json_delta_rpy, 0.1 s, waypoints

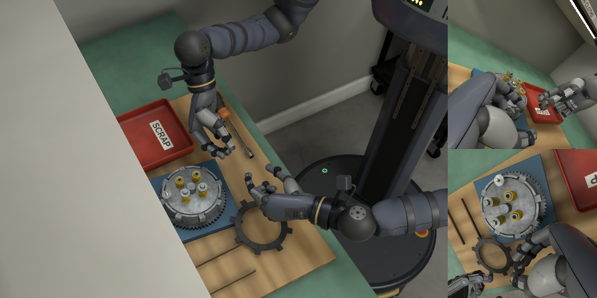R 474 -216 149, 9 91 -40, 29 -41 -87, 14, tips 15 32 124, 24 60 125, 6 61 125, -10 42 57, -22 41 52. L 472 -125 138, -42 -88 -21, -91 43 0, 18, tips 15 -23 124, 15 -70 125, 7 -43 74, -10 -40 66, -21 -39 59. Base. Camera 999 203 1117, -44 -36 -82, -63 78 0

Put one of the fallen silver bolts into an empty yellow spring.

{"right": {"position": {"x": -4.9, "y": 13.1, "z": -6.8}, "rotation": {"roll": 11.9, "pitch": 3.2, "yaw": -5.7}, "grip": 0.01, "thumb": {"thumb_x": 0.4, "thumb_y": 8.0, "thumb_z": -2.0}, "index": {"index_x": -0.7, "index_y": -3.1, "index_z": -1.3}, "middle": {"middle_x": 0.6, "middle_y": -4.8, "middle_z": -1.8}, "ring": {"ring_x": -0.3, "ring_y": -0.6, "ring_z": -0.1}, "little": {"little_x": 0.4, "little_y": 0.0, "little_z": -0.1}}, "left": {"position": {"x": -0.2, "y": 0.7, "z": 0.1}, "rotation": {"roll": 0.3, "pitch": -0.2, "yaw": 0.1}, "thumb": {"thumb_x": 0.1, "thumb_y": 0.1, "thumb_z": 0.0}, "index": {"index_x": -0.1, "index_y": -0.1, "index_z": 0.0}, "middle": {"middle_x": -0.8, "middle_y": -0.5, "middle_z": -0.4}, "ring": {"ring_x": 0.0, "ring_y": -0.1, "ring_z": -0.6}, "little": {"little_x": -0.6, "little_y": 0.0, "little_z": -0.7}}, "base": {"forward": 0.1, "left": -0.1, "turn_left": 0.0}}
